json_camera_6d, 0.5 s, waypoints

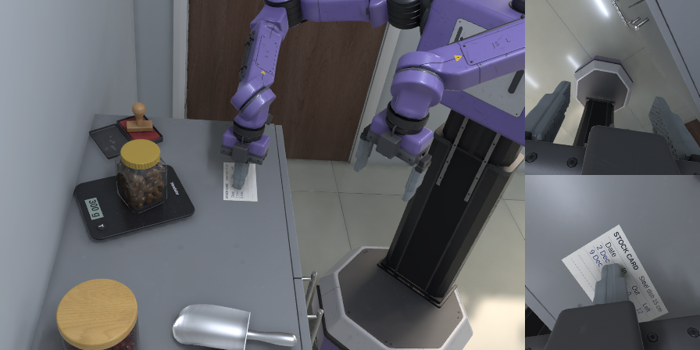R -53 15 1279, -16 83 53, -95 -28 15, 0. L 222 5 1023, -11 74 66, -74 -51 44, 94. Camera 884, 11 -74 -67
{"right": {"position": [-0.053, 0.015, 1.279], "rotation": [-0.274, 0.480, -0.833, -0.948, -0.281, 0.150], "gripper": 0.000}, "left": {"position": [0.222, 0.005, 1.023], "rotation": [-0.660, 0.443, -0.607, -0.742, -0.508, 0.437], "gripper": 0.094}}

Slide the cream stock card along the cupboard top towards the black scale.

{"right": {"position": [-0.044, 0.083, 1.212], "rotation": [-0.274, 0.475, -0.836, -0.948, -0.279, 0.152], "gripper": 0.000}, "left": {"position": [0.221, 0.006, 1.023], "rotation": [-0.661, 0.444, -0.605, -0.742, -0.508, 0.437], "gripper": 0.094}}
